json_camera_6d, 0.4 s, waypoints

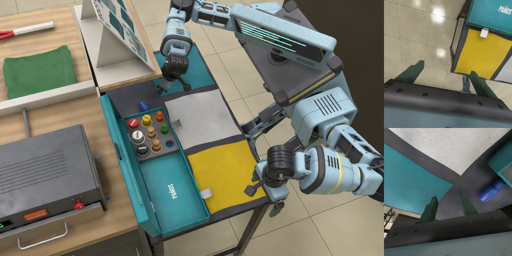R -124 -173 1589, -33 30 89, -40 81 -42, 50. L 218 205 1140, -5 56 83, -35 -79 51, 110. Base. Camera 1278, 5 -56 -83
{"right": {"position": [-0.124, -0.173, 1.589], "rotation": [0.856, 0.495, 0.149, -0.397, 0.814, -0.424], "gripper": 0.050}, "left": {"position": [0.218, 0.205, 1.140], "rotation": [-0.936, 0.267, -0.231, -0.350, -0.786, 0.510], "gripper": 0.110}, "base": [0.000, 0.000, 0.000]}

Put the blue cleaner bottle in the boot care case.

{"right": {"position": [-0.190, -0.147, 1.592], "rotation": [0.583, 0.808, -0.090, -0.772, 0.515, -0.373], "gripper": 0.050}, "left": {"position": [0.218, 0.205, 1.140], "rotation": [-0.936, 0.267, -0.231, -0.350, -0.786, 0.510], "gripper": 0.110}, "base": [0.000, 0.000, 0.000]}
